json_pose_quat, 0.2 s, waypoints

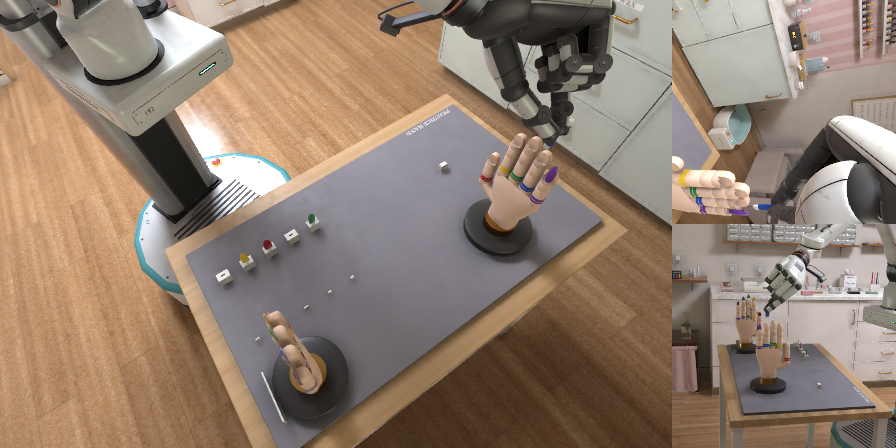R 865 186 1010, 64 -21 -74, 39 92 7, 0, tips 22 57 176, 23 75 178, 9 64 89, -14 61 79, -31 60 72. Base. Camera 885 -257 1373, -38 37 -85, 79 61 -8
{"arm": {"position": [0.865, 0.186, 1.010], "rotation": [0.358, 0.195, 0.912, -0.041], "gripper": 0.000, "thumb": [0.022, 0.057, 0.176], "index": [0.023, 0.075, 0.178], "middle": [0.009, 0.064, 0.089], "ring": [-0.014, 0.061, 0.079], "little": [-0.031, 0.060, 0.072]}, "base": [0.000, 0.000, 0.000]}

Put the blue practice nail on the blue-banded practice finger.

{"arm": {"position": [0.868, 0.187, 1.004], "rotation": [0.361, 0.193, 0.912, -0.036], "thumb": [0.025, 0.075, 0.170], "index": [0.026, 0.058, 0.171], "ring": [-0.015, 0.061, 0.079], "little": [-0.030, 0.059, 0.073]}}
